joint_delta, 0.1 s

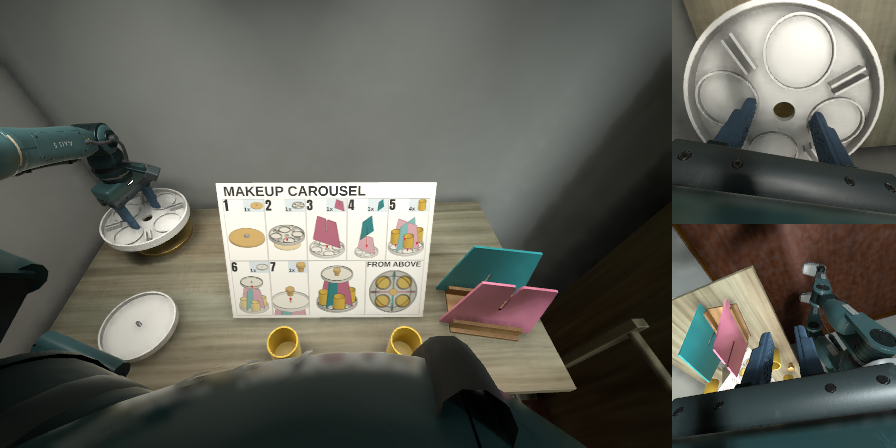R joints 102 93 -99 119 -75 90 -79, 317 -377 281, -7 25 -97, -97 -25 0, 25. L joints 81 66 -118 45 -66 63 -114, 423 640 101, -1 0 -100, -100 -4 1, 63. Torso joints 496. Base. Head 19 48. Camera 104 26 622, 63 22 -74, 33 -95 0

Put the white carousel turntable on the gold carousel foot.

R505500502499503506501500 L514503488506501503502494 T492 B500500500 E501500
